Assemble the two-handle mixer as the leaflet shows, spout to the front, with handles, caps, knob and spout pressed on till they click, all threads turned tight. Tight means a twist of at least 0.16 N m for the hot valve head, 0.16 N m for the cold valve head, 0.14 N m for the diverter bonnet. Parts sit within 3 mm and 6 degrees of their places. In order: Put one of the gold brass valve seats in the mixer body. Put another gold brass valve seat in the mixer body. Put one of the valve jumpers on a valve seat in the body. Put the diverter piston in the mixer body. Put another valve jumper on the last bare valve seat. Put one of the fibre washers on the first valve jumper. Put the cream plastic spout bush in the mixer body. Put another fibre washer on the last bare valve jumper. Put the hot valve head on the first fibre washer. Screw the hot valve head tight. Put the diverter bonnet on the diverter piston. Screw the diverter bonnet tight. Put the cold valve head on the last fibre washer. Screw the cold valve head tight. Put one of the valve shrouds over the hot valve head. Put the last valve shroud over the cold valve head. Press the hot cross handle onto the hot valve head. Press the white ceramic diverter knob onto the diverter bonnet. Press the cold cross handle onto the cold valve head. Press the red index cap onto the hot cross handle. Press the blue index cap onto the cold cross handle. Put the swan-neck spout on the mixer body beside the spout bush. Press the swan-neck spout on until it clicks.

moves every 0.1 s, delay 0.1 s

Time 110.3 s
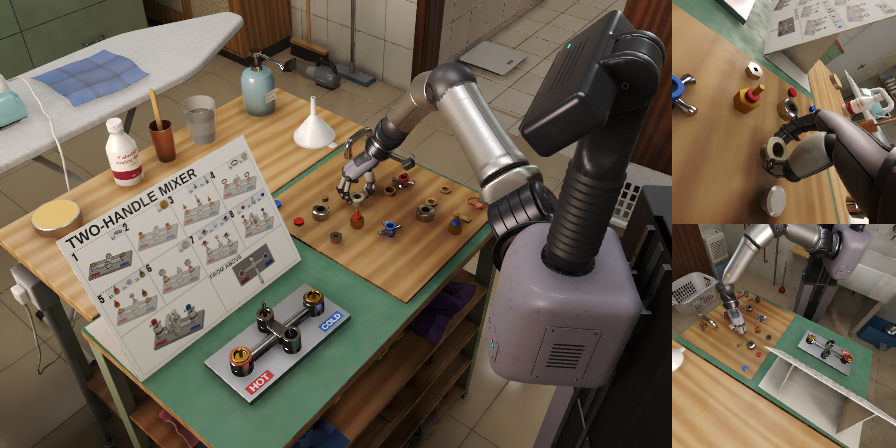C542 R516740545500600500404500471029t513518604i520559605m506560605r492534553e555645504

Rt501515497r500500498
Rt502516496i499492498r500500498
Rm499492497r500500498
Rt502517496r500500498
Ri499491498r500500498
R499497499t501517496m500492497r500501498
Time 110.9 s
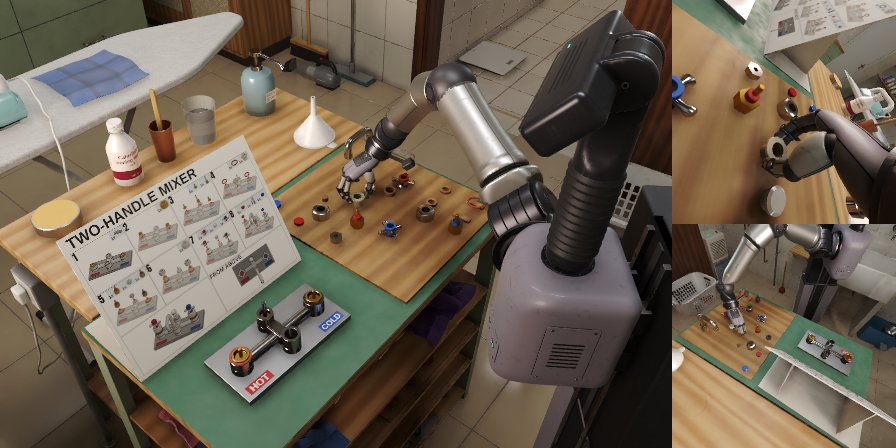C542 R516740545500600500404500471028t513518604i520558605m505560605r492534550e555645504

R498485496e502490496
R495471491e501478490
R488463476r500501499
R480461460
R474467446
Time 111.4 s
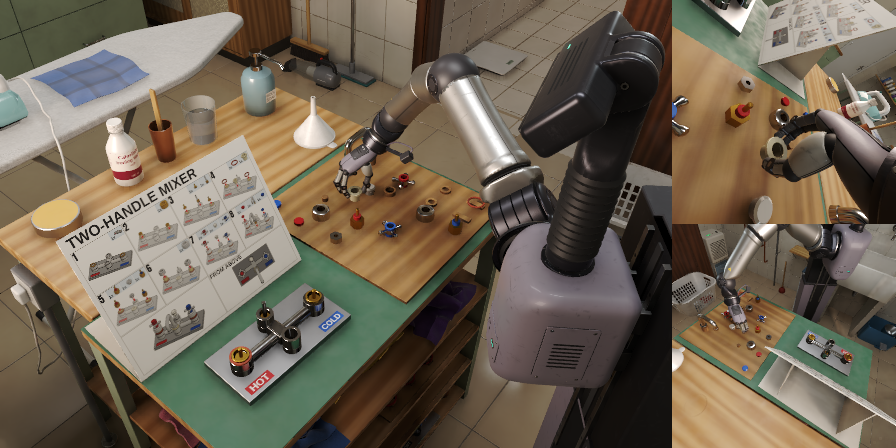C542 R514734542500600500404500471028t513518604i520558605m505560605r492535548e555639502

R471474438e493461469
R470480434e496466470
R471484431
R472488430
R474490428
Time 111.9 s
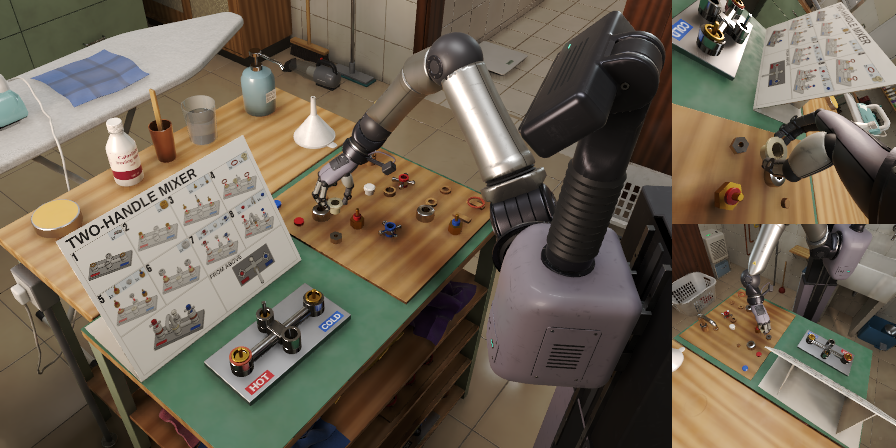C542 R502723517500600500404500471028t513518604i520558605m505559605r492536548e553624489

R475492427e500482479
R477493427
R479495427
R481496426
R482499425e510506515
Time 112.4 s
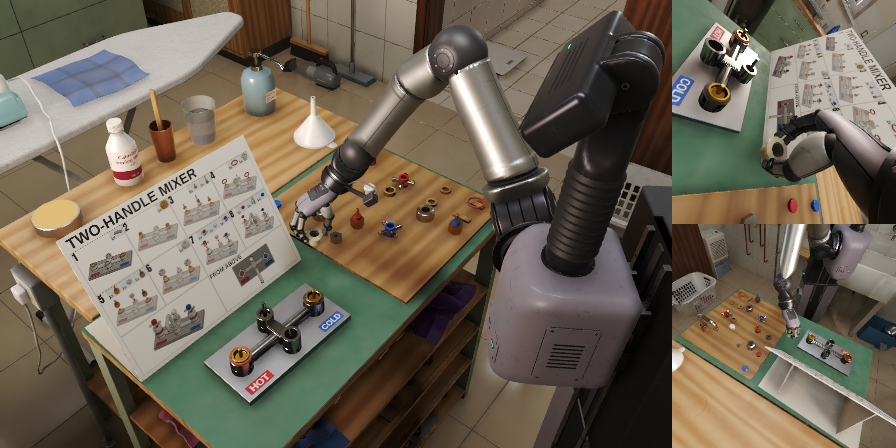C542 R492721488500600500404500471028t513518604i520558605m505559605r492536548e552617481

R485501424e520529546
R487501424e517547559
R487499426e501550547
R487499428
R488501430
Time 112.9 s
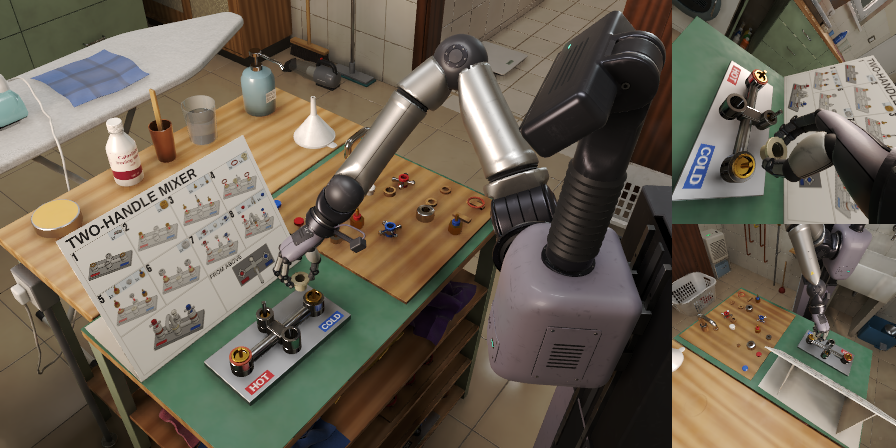C542 R486722459502600500405502470028t513518604i520558605m505559605r492536548e556627494

R492506439
R495509452t500517496r500501499
R497508470
R499505484
hold
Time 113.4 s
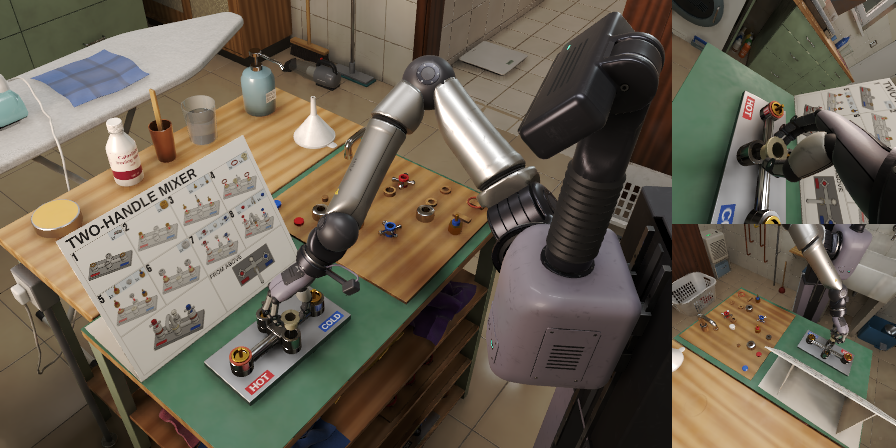C542 R483724440501600501404501471028t513518604i520558605m505560605r492536547e544635493

hold
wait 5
R501500500
hold
hold
hold
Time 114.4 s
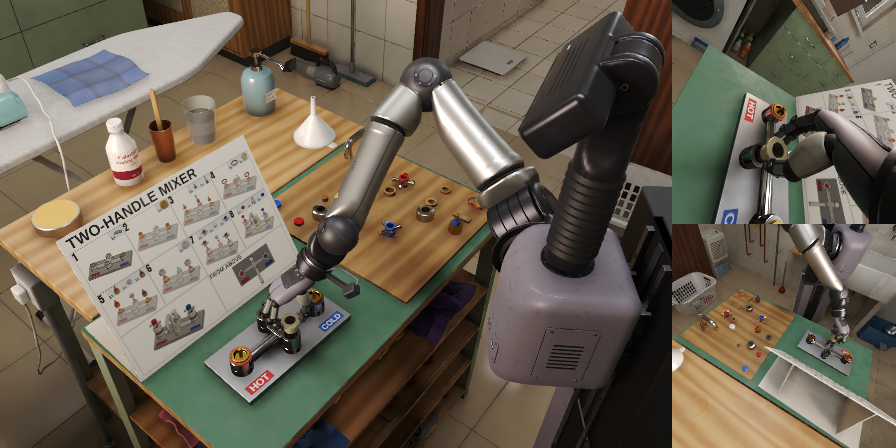C542 R483725438500600500404500471028t513518604i520558605m505560605r492537547e543637493

hold
R500501499
R500503499
R499505499
R499506499
R500506499
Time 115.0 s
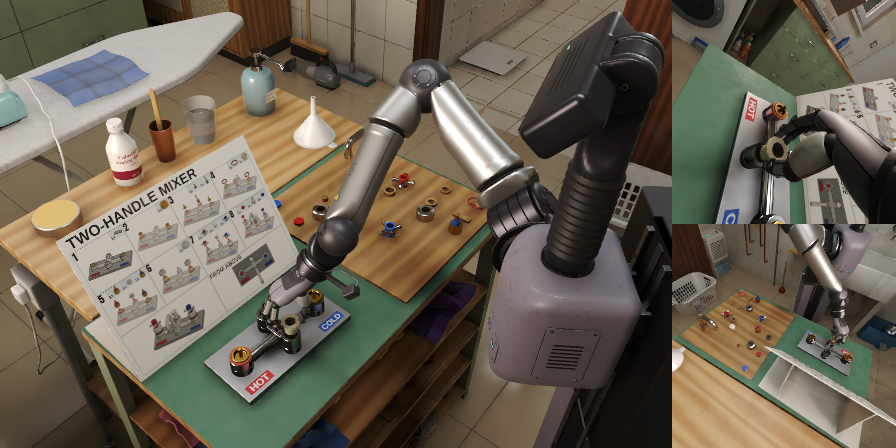C542 R483726438500600500404500471028t513518604i520558605m505560605r492537547e542637493

R500505499
R500503499
R500502499
R501502499
hold
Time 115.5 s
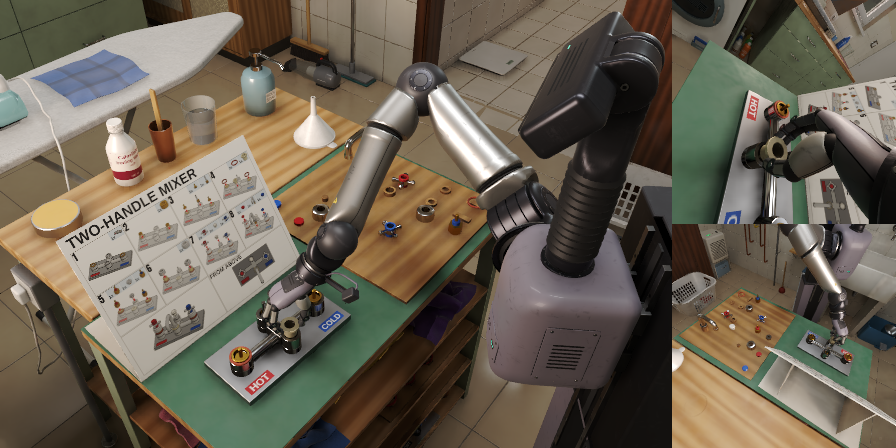C542 R482728438500600500404500471028t513518604i520558605m505560605r492537547e541639493

R501501499
R500501499
R500501499
R500501499
R500502499
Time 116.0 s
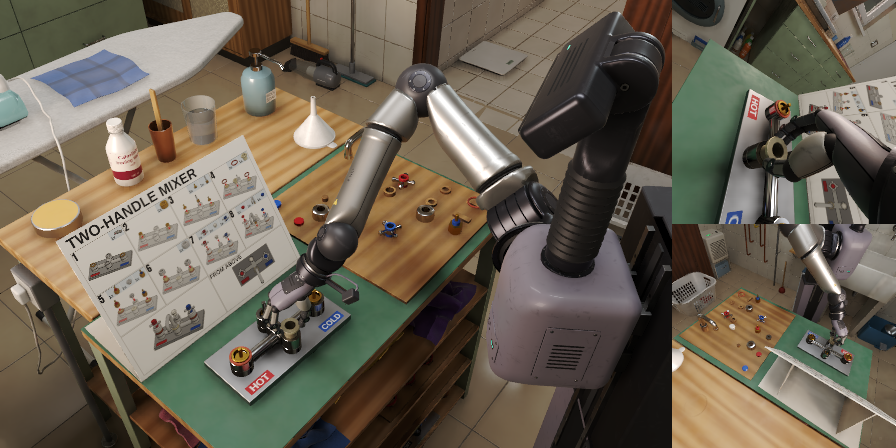C542 R482729438501600500404501471028t513518604i520558605m505560605r492537547e541639493

R500503499
R501505499
R501506499
R501507499
R500507499
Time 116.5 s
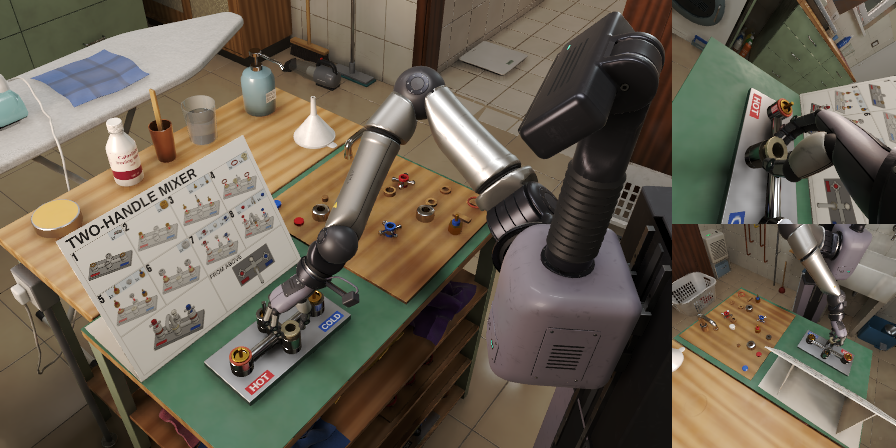C542 R483730438501600500404501471028t513518604i520558605m505560605r492537547e540641493

R500507499
R500506500
hold
R500501499500500501500
R501500499
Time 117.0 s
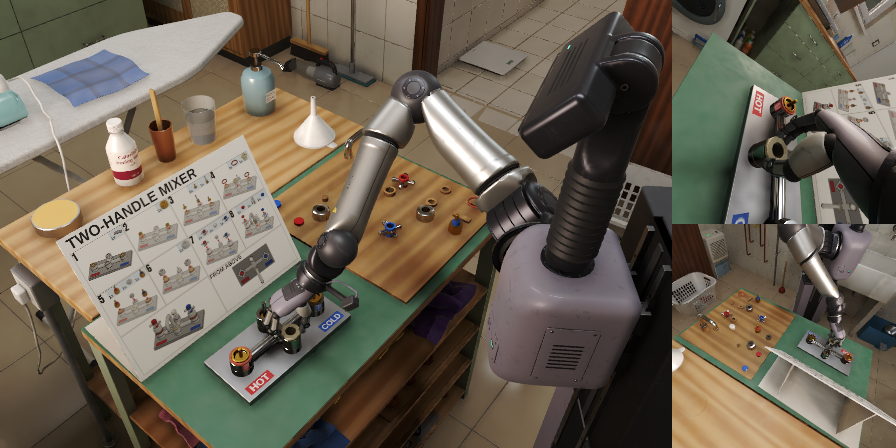C542 R482733438500600500404500471028t513518604i520558605m505560605r492537547e539643494

hold
hold
Rt502516497i498492498m500492498
Rt501507499i499496499m500497499
Rt500499500i500501500m500501500
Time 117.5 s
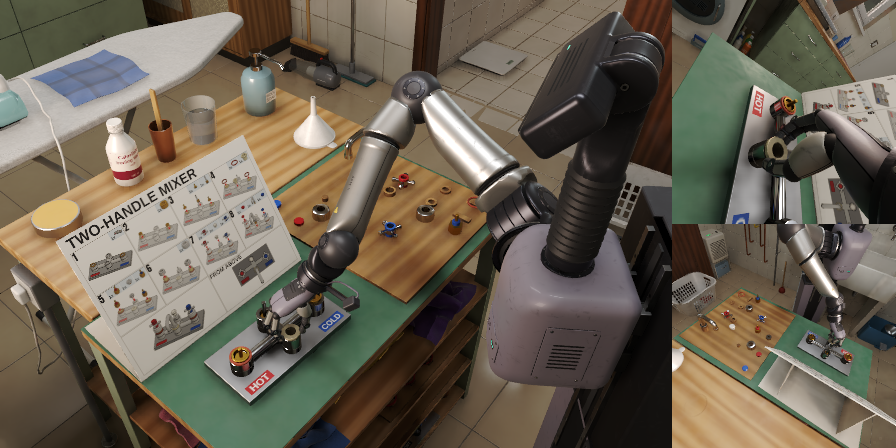C542 R483733438500600500404500471029t513518604i520558605m505560605r492537547e539644494

Rt500498500i501502500m500502500
Rt500497500i500503500m500503500
Rt500497500i500504500m500504500
Ri500503500m500503500
Ri500504500r500498503
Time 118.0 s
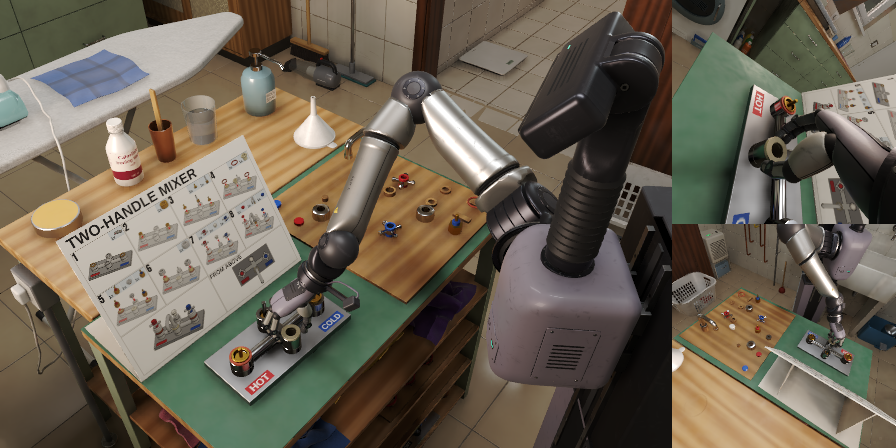C542 R483733438500600500404500471036t513514605i520562605m505564605r492537547e539644494

Rr500497505
Rr500498506
Rr500499505
Rr500500504
hold
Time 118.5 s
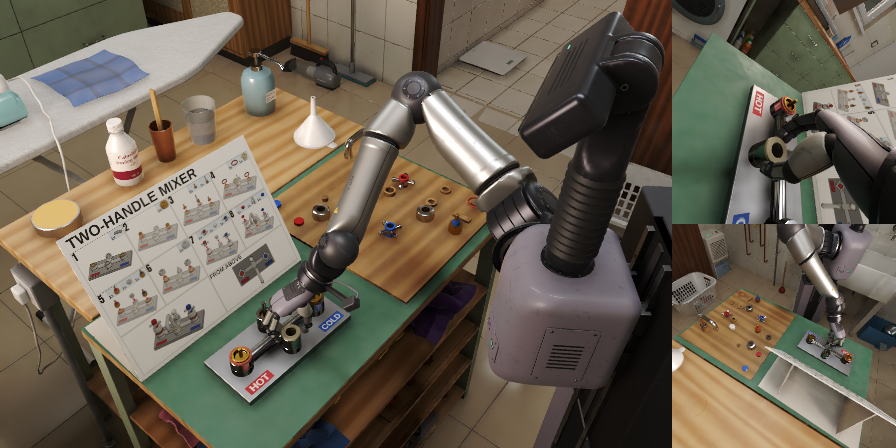C542 R483733438500600500404500471039t513513604i520565605m505565605r492534553e539644494

hold
R504488504t500501500r500500501
R507478509
R507478508e521493512
Re517511517
R502494501e513529522
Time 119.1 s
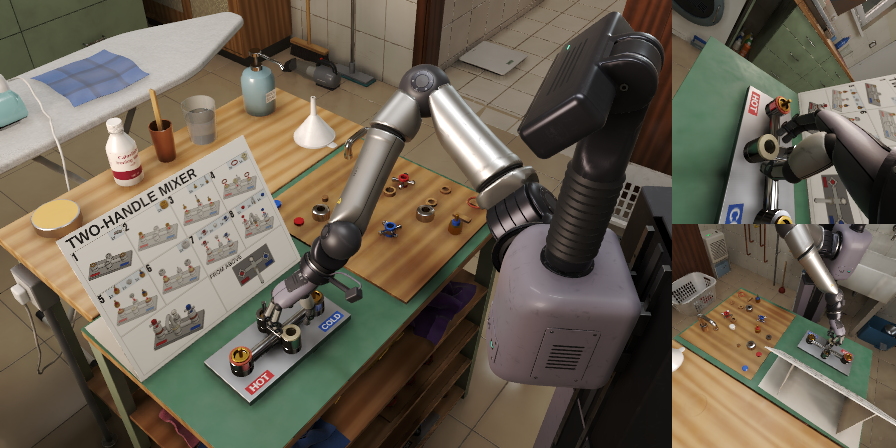C542 R484729440500600500404500471039t513514604i520565605m505565605r492534555e544641496

Re511537522
Re510538519
Re509537515
Re509535513
Re508534510
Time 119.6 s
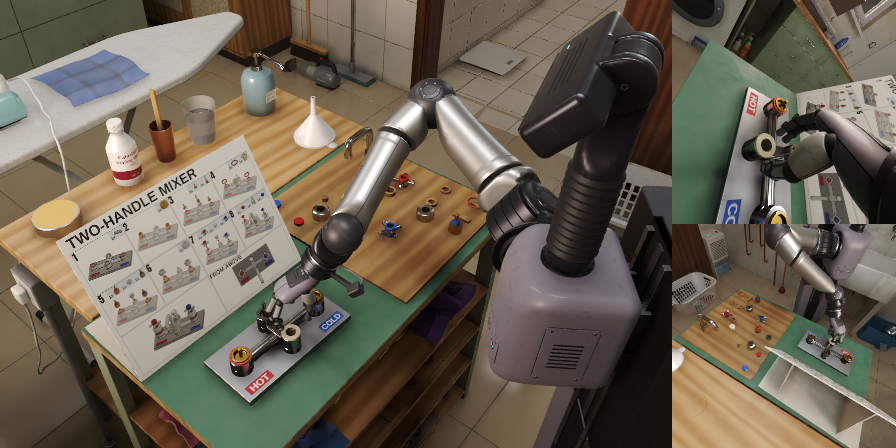C542 R484727441500600500404500471039t513514605i520565605m505565605r492534555e548653503

Re508532509
Re508530508
Re507529506
hold
hold
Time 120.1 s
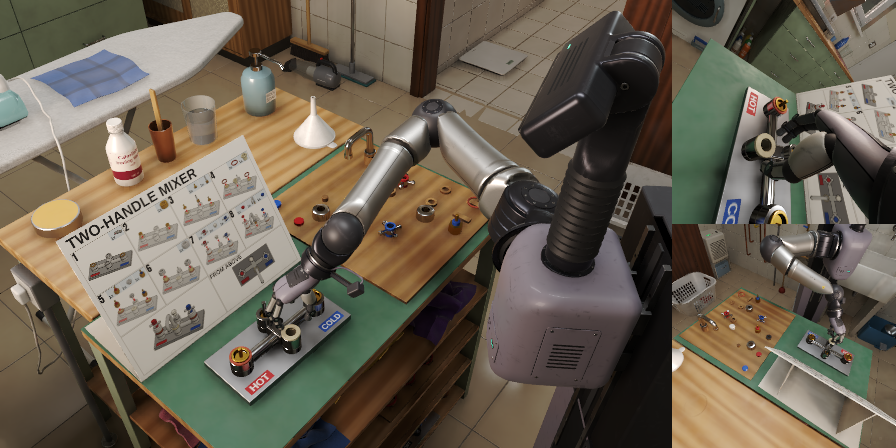C542 R484727441500600500404500471039t513514605i520565605m505565605r492534555e551666507

hold
hold
R501499500t500498500i500501500m500502500
R510495513500499500500t500495500i500504500m500505500
R523490530500498500500
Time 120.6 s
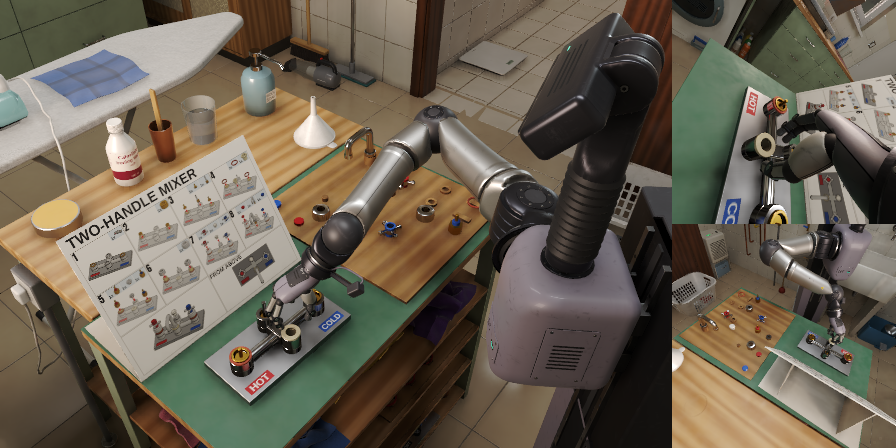C542 R484727441500600500404500471039t513514605i520565605m505565605r492534555e551669507

R534487546500497500500
R542487554500496500500
R545489556500496500500
R546492556500496499500
R547494556500496499500
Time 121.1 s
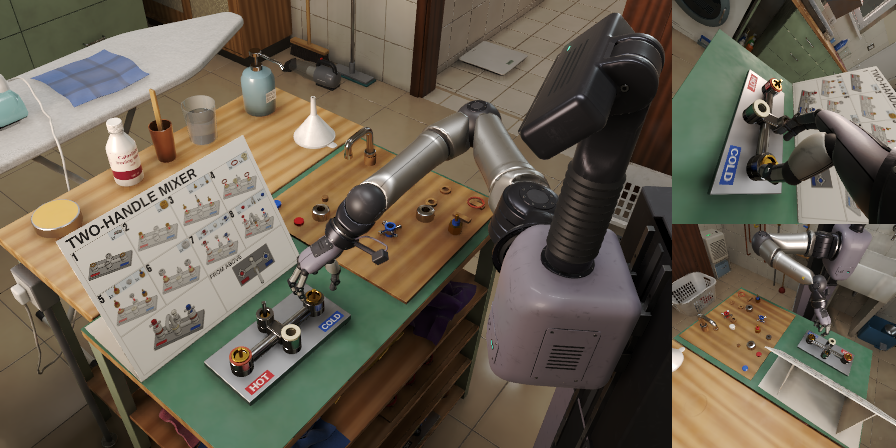C542 R495723455500600500405500468048t513509604i520569605m505570605r492534555e576670513

R548495556500496500500e582493486
R549496555500496500500
R550496556501496500500e564449474
R550497556501496500500
R551497556
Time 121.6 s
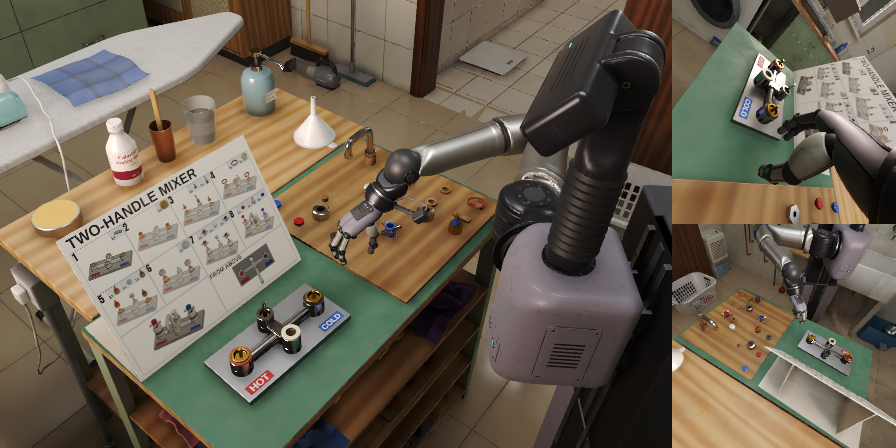C542 R514721477500600499407499463048t513509604i520569605m505570605r492534555e608669508

R552497557502496500500
R552498554501496500500e539496471
R553500552500496500500e533501473
R553502551500496500500e528506476
R554503550500496500500
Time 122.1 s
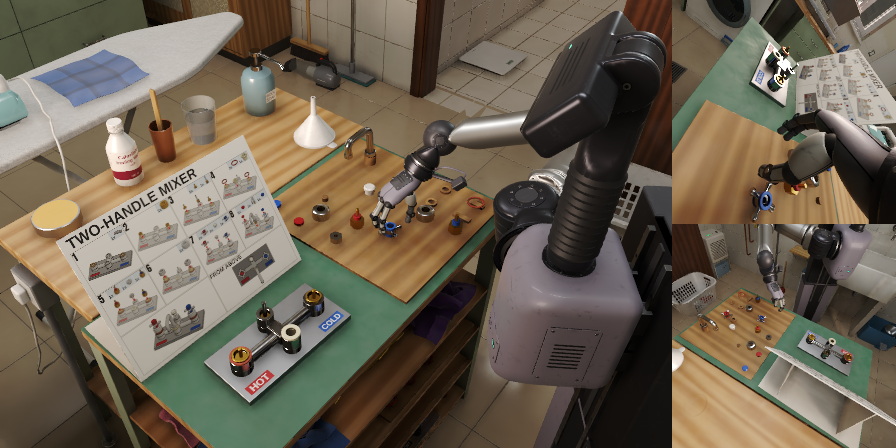C542 R536721502500600500409500458048t513509604i520569605m505570605r492534555e626661496

R555503549500496500500
R555504549500496499500
R556506548500496499500
R556507547500496499500
R557509546500496499500
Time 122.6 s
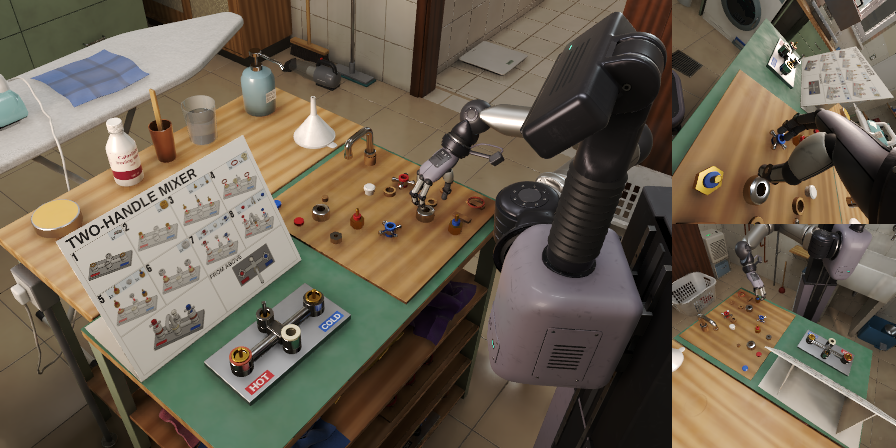C542 R558723522500600500412500453048t513509604i520569605m505570605r492534555e633664489

R556511545501496500500
R556515543501496500500
R547518536501496499500
R537521527
R523517517500498499500
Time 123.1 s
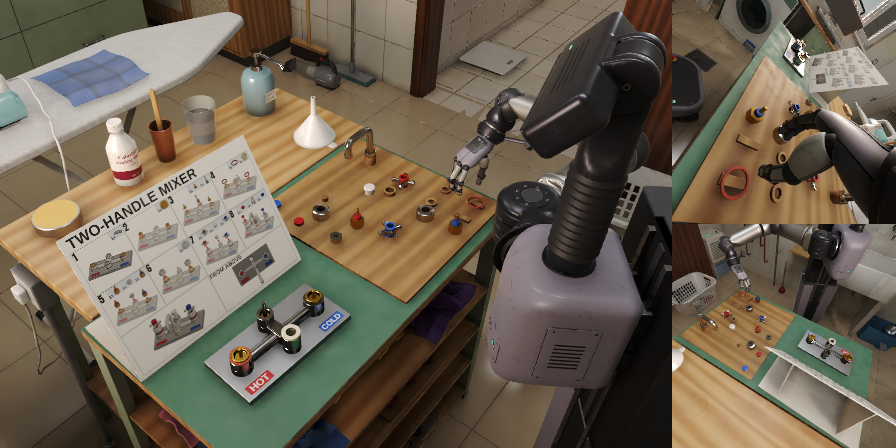C542 R579727538499600500414499449048t513509604i520569605m505570605r492534555e633669490

hold
hold
R500501500
hold
hold
hold
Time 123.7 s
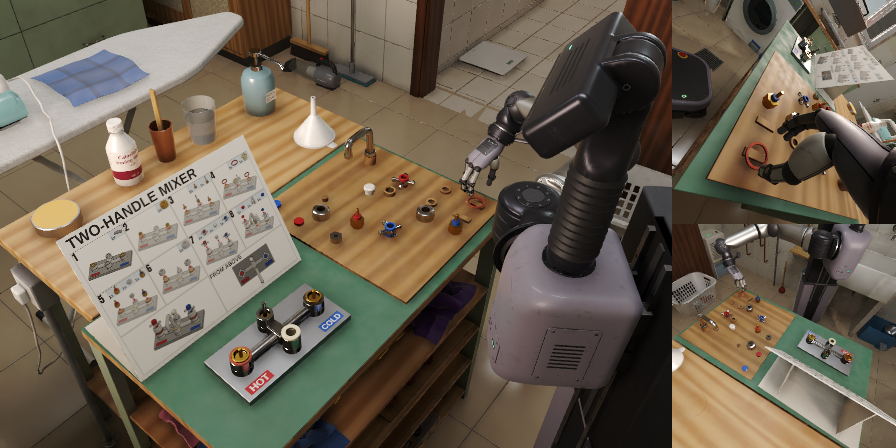C542 R587732544500600500415500447048t513509604i520569605m505570605r492534555e631671492

hold
hold
R498499499
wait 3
R498510499
R498520499
R499527499
R499528499
